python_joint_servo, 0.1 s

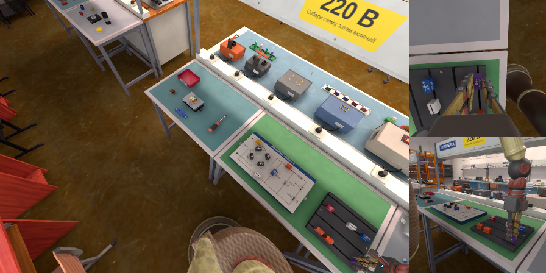R joints 32 38 38 81 1 24 49, 513 -303 62, -1 1 -100, -99 -14 1, 19. Torso joints 383. Base. Camera 16 238 1055, 26 38 -89, 82 -57 -1
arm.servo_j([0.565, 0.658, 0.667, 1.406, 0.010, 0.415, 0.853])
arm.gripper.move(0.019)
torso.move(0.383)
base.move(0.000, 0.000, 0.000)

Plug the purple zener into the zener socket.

arm.servo_j([0.557, 0.590, 0.658, 1.450, 0.008, 0.450, 0.827])
arm.gripper.move(0.000)
